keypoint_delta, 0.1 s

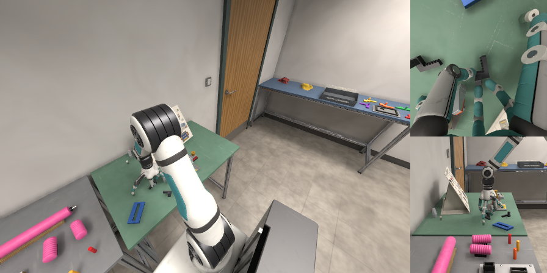R -310 740 483, 0 100 0, -26 0 96, 28, tips 0 -22 147, 112 -36 130, 13 18 146, -13 18 147, -113 -37 129. Base. Camera 771, 0 63 78, 100 0 0

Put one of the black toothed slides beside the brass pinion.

R500500500498499505501499496t500503500i500500500m498498500r502497500l500500500
